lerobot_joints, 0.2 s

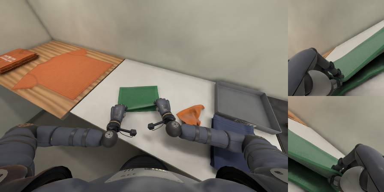R joints 30 43 -78 124 -36 -66 89, 480 -81 33, 60 16 -78, 78 11 62, 0, tips 17 42 125, 23 54 127, 2 48 125, -12 47 122, -28 49 110. L joints 43 47 -99 130 -38 -84 102, 441 121 30, 61 -8 -79, -79 0 -61, 0, tips 15 -46 124, 23 -54 127, 4 -43 123, -13 -47 122, -28 -49 109. Torso joints 663. Base. Head 0 52. Camera 126 0 567, 62 0 -78, 0 -100 0
{"right_j1.pos": 30.4, "right_j2.pos": 43.2, "right_j3.pos": -77.6, "right_j4.pos": 124.2, "right_j5.pos": -36.3, "right_j6.pos": -65.8, "right_j7.pos": 89.1, "right_grip.pos": 0, "right_thumb_x.pos": 17.2, "right_thumb_y.pos": 42.1, "right_thumb_z.pos": 124.6, "right_index_x.pos": 22.5, "right_index_y.pos": 54.0, "right_index_z.pos": 126.7, "right_middle_x.pos": 2.1, "right_middle_y.pos": 47.9, "right_middle_z.pos": 124.8, "right_ring_x.pos": -12.5, "right_ring_y.pos": 47.3, "right_ring_z.pos": 121.9, "right_little_x.pos": -27.9, "right_little_y.pos": 48.9, "right_little_z.pos": 109.6, "left_j1.pos": 43.4, "left_j2.pos": 47.4, "left_j3.pos": -99.1, "left_j4.pos": 130.2, "left_j5.pos": -38.2, "left_j6.pos": -84.2, "left_j7.pos": 102.4, "left_grip.pos": 0, "left_thumb_x.pos": 14.6, "left_thumb_y.pos": -45.7, "left_thumb_z.pos": 123.5, "left_index_x.pos": 22.9, "left_index_y.pos": -54.3, "left_index_z.pos": 126.8, "left_middle_x.pos": 3.7, "left_middle_y.pos": -42.8, "left_middle_z.pos": 122.8, "left_ring_x.pos": -12.6, "left_ring_y.pos": -47.4, "left_ring_z.pos": 122.0, "left_little_x.pos": -27.8, "left_little_y.pos": -49.1, "left_little_z.pos": 109.3, "t1.pos": 662.6, "forward.pos": 0.0, "left.pos": 0.0, "turn_left.pos": 0.0, "pan.pos": 0.0, "tilt.pos": 51.6}

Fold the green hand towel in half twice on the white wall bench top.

{"right_j1.pos": 31.0, "right_j2.pos": 43.2, "right_j3.pos": -77.3, "right_j4.pos": 124.4, "right_j5.pos": -35.3, "right_j6.pos": -65.8, "right_j7.pos": 88.7, "right_grip.pos": 0, "right_thumb_x.pos": 16.2, "right_thumb_y.pos": 52.6, "right_thumb_z.pos": 118.6, "right_index_x.pos": 20.0, "right_index_y.pos": 46.5, "right_index_z.pos": 122.2, "right_middle_x.pos": 3.9, "right_middle_y.pos": 50.5, "right_middle_z.pos": 123.3, "right_ring_x.pos": -12.5, "right_ring_y.pos": 54.3, "right_ring_z.pos": 121.9, "right_little_x.pos": -28.4, "right_little_y.pos": 55.9, "right_little_z.pos": 110.1, "left_j1.pos": 46.3, "left_j2.pos": 48.4, "left_j3.pos": -98.0, "left_j4.pos": 132.7, "left_j5.pos": -28.7, "left_j6.pos": -83.5, "left_j7.pos": 100.9, "left_grip.pos": 0, "left_thumb_x.pos": 16.6, "left_thumb_y.pos": -52.2, "left_thumb_z.pos": 118.5, "left_index_x.pos": 20.4, "left_index_y.pos": -47.3, "left_index_z.pos": 122.3, "left_middle_x.pos": 4.2, "left_middle_y.pos": -49.3, "left_middle_z.pos": 123.3, "left_ring_x.pos": -12.6, "left_ring_y.pos": -53.4, "left_ring_z.pos": 122.0, "left_little_x.pos": -27.8, "left_little_y.pos": -56.6, "left_little_z.pos": 109.3, "t1.pos": 661.1, "forward.pos": 0.0, "left.pos": 0.0, "turn_left.pos": 0.0, "pan.pos": 0.0, "tilt.pos": 51.6}
